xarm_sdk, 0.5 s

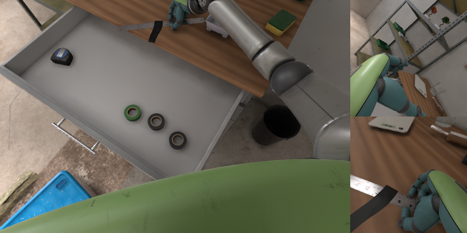R 718 -140 891, 3 48 -88, 100 -6 0, 14, tips 18 25 107, 18 63 109, 6 44 68, -10 40 60, -21 40 54. L 506 377 1144, 59 -80 -4, -80 -59 -1, 96, tips 15 12 123, 21 -106 124, 4 -106 125, -13 -107 122, -28 -104 102. Camera 106 -14 1427, 39 -9 -92, -23 -97 0
right.set_servo_cartesian([717.8, -140.4, 891.4, -180.0, -28.5, 86.4])
right.set_gripper_position(123)
right.move_thumb(17.8, 24.8, 107.4)
right.move_index(17.5, 63.4, 108.6)
right.move_middle(6.2, 43.9, 67.6)
right.move_ring(-9.9, 40.1, 59.9)
right.move_little(-21.1, 40.0, 54.0)
left.set_servo_cartesian([505.7, 377.0, 1144.2, -169.2, -87.8, -64.3])
left.set_gripper_position(850)
left.move_thumb(15.0, 11.9, 123.1)
left.move_index(21.1, -105.6, 124.3)
left.move_middle(4.0, -106.1, 125.3)
left.move_ring(-12.6, -106.9, 121.5)
left.move_little(-28.2, -104.3, 102.3)

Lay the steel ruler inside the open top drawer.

right.set_servo_cartesian([743.2, -134.9, 891.0, -179.9, -28.1, 92.1])
right.set_gripper_position(0)
right.move_thumb(16.3, 29.4, 103.9)
right.move_index(20.1, 52.0, 103.0)
right.move_middle(6.2, 43.9, 64.1)
right.move_ring(-9.9, 41.1, 57.3)
right.move_little(-21.4, 41.3, 51.4)
left.set_servo_cartesian([506.5, 376.9, 1143.8, -169.9, -87.7, -63.6])
left.set_gripper_position(568)
left.move_thumb(15.2, -9.2, 124.5)
left.move_index(21.0, -84.6, 125.6)
left.move_middle(4.0, -84.4, 125.3)
left.move_ring(-12.5, -84.8, 121.6)
left.move_little(-27.7, -92.5, 108.0)
